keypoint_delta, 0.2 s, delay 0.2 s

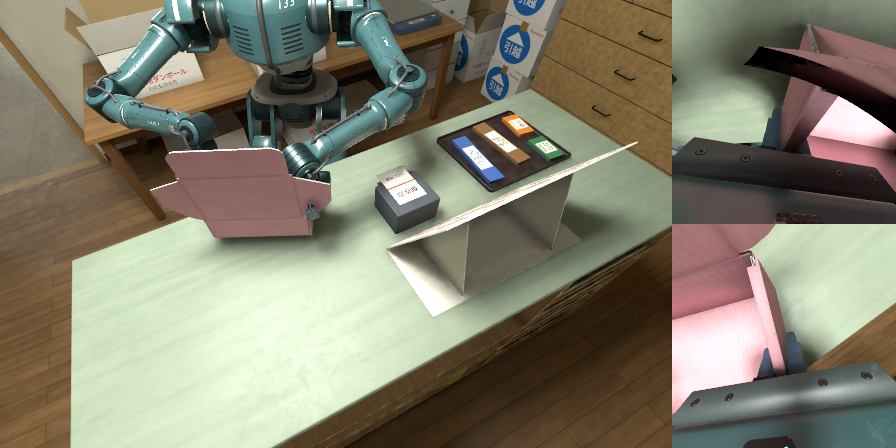R -335 648 548, -1 94 -34, -100 0 3, 9. L -100 646 570, 0 93 36, -100 -1 1, 9. Base. Camera 695, -5 80 60, 100 6 0

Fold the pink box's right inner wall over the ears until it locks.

R498505487491499500510499499 L498505487509499499491499499 B500499500
